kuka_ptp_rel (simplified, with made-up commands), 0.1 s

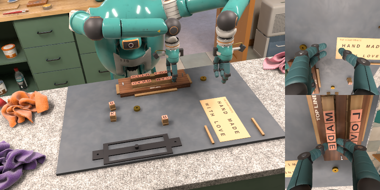R joints 131 18 -84 81 106 -83 -89, 412 153 917, -1 0 -100, -100 2 1, 18, tips 0 -18 145, 12 17 147, -12 17 146. L joints 127 83 -94 93 -72 87 34, 534 327 964, 1 0 -100, 100 -2 1, 30, tips 0 24 146, 12 -23 147, -12 -23 147. Torso joints 392. Base. Camera 1439 -65 1605, -80 6 -60, 14 99 -9

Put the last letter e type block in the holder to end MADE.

R: PTP_REL {A1 0.04, A2 0.14, A3 0.08, A4 0.03, A5 0.05, A6 -0.11, A7 -0.08}
R: GRIP(20.9)
R: SET_thumb({thumb_x 0.0, thumb_y -1.5, thumb_z 0.0})
R: SET_index({index_x 0.0, index_y 1.1, index_z 0.0})
R: SET_middle({middle_x 0.0, middle_y 1.1, middle_z -0.1})
L: GRIP(30.9)
